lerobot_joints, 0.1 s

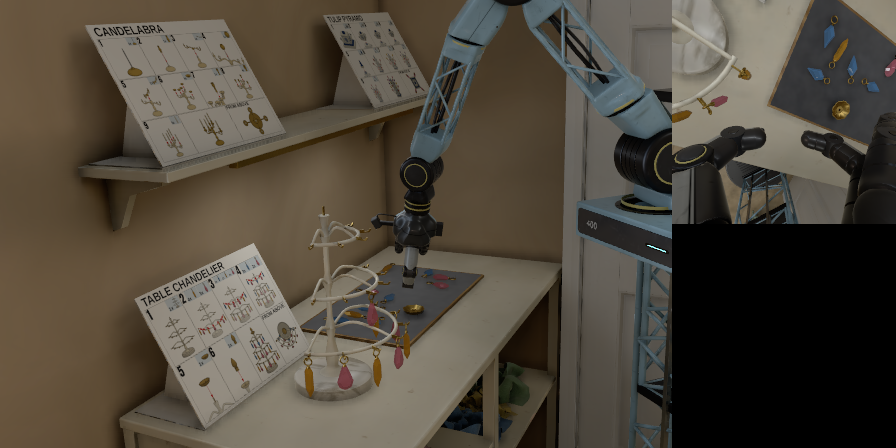R joints 10 34 -23 128 16 11 72, 510 -303 183, 6 -22 -97, -43 -88 17, 42, tips 0 -34 158, 30 122 159, 0 31 160, -30 124 157. Torso joints 652. Base. Camera 1190 1319 788, -29 -92 -26, -95 31 -5
{"j1.pos": 9.5, "j2.pos": 34.1, "j3.pos": -22.8, "j4.pos": 128.3, "j5.pos": 16.2, "j6.pos": 11.3, "j7.pos": 71.9, "grip.pos": 28, "thumb_x.pos": 0.0, "thumb_y.pos": -34.0, "thumb_z.pos": 157.8, "index_x.pos": 30.3, "index_y.pos": 122.1, "index_z.pos": 159.3, "middle_x.pos": 0.0, "middle_y.pos": 31.3, "middle_z.pos": 160.2, "ring_x.pos": -30.3, "ring_y.pos": 124.5, "ring_z.pos": 157.2, "t1.pos": 651.7, "forward.pos": 0.0, "left.pos": 0.0, "turn_left.pos": 0.0}

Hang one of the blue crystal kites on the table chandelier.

{"j1.pos": 16.9, "j2.pos": 39.2, "j3.pos": -20.9, "j4.pos": 119.8, "j5.pos": 17.9, "j6.pos": 18.8, "j7.pos": 64.0, "grip.pos": 28, "thumb_x.pos": 0.0, "thumb_y.pos": -33.9, "thumb_z.pos": 157.9, "index_x.pos": 30.3, "index_y.pos": 126.0, "index_z.pos": 155.4, "middle_x.pos": 0.0, "middle_y.pos": 31.9, "middle_z.pos": 160.2, "ring_x.pos": -30.3, "ring_y.pos": 124.4, "ring_z.pos": 157.4, "t1.pos": 651.9, "forward.pos": -0.1, "left.pos": 0.0, "turn_left.pos": 0.0}
